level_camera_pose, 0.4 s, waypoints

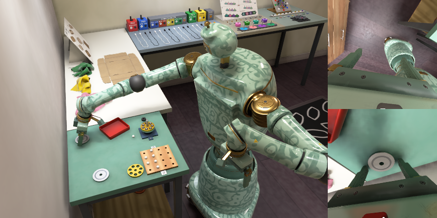R -457 906 1015, -31 95 -4, 11 0 -99, 86. L 232 788 662, 7 100 4, -50 0 87, 110. Base. Camera 924, -2 59 81, 100 4 0
R386727504469595496511500401086 L558697416507600504450500587110 B500500500

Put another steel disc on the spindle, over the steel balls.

R386727504469595496511500401065
